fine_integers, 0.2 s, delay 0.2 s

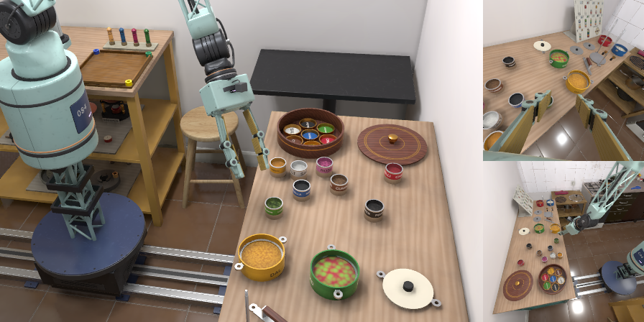R 806 -335 175, 39 -54 -74, -73 -67 10, 68. Camera 1015 -1374 1050, -17 76 -63, 98 19 -4
80581,-33548,17456,24275,-10100,8567,6765

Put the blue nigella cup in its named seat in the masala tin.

88166,-27365,14720,24794,-8579,10771,6764
